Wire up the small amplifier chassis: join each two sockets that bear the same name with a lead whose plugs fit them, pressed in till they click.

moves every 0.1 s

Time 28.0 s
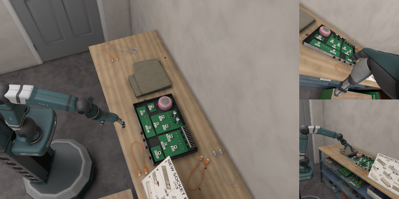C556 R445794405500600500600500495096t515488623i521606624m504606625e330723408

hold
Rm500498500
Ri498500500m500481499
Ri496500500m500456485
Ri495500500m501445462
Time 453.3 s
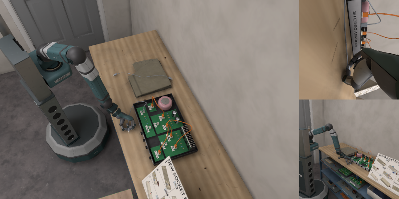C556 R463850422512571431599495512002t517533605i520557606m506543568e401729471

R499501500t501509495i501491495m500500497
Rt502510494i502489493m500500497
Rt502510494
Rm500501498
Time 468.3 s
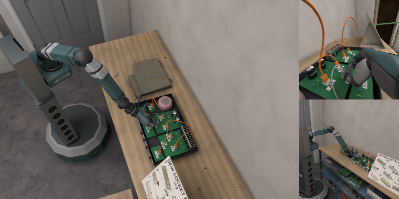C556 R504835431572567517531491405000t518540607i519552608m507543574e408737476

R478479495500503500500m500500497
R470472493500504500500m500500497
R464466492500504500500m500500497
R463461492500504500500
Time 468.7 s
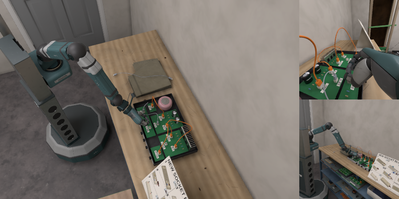C556 R492824428573567513526490404000t518540606i520551608m507543570e400723476

R466457493500504500500
R474456494500503500500
R486458497
R496465499
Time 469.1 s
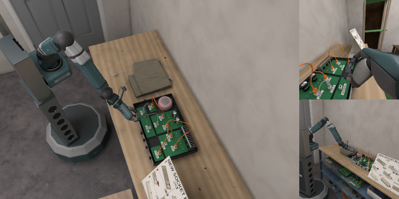C556 R481806425574567509521490403000t518540606i520551608m507543569e389708480

R500477500
R500487500t500501499
Ri500498499
hold
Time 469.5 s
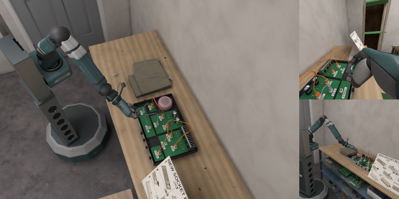C556 R481799425574567510521490403000t518539606i520551608m507543569e385704482

R501500500500500500500
hold
B498500496
R500500501 B494500487
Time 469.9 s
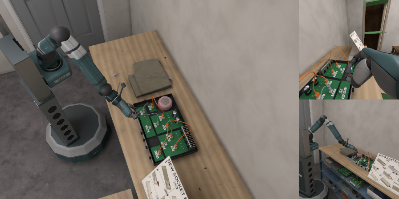C556 R481799425574567509521490403000t518539606i520551608m507543569e385704482

B488500473
R499500499i500499499 B482501459
R499500498 B477501446
B472502437
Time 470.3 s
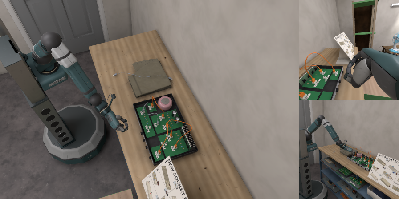C556 R466799404574567501511490401000t518539606i519551608m507543569e377704471

B469502430
R499499500 B466503425
R499499500 B465503422
B465503424
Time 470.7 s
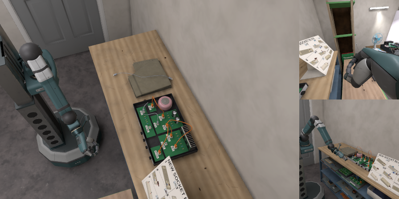C556 R424799364572567483486490401000t518539606i519551608m507543569e357704452

B467503428
R500500500 B470503433
B473502441
B477502453
